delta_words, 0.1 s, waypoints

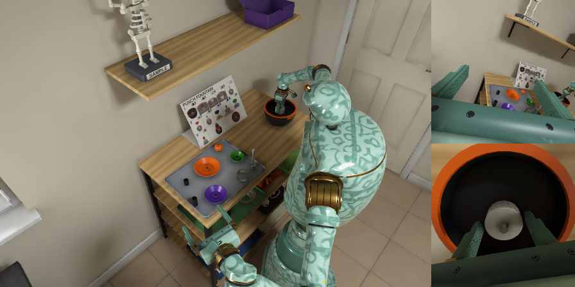R 362 1195 1541, -1 100 0, -51 0 -86, 70. L -73 790 486, -49 7 87, 86 -16 49, 110. Base. Camera 1289, -3 70 72, 100 4 0

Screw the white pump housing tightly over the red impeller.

R right 0 ccw 27 close 5 L down 1 tipaway 0 B500500500
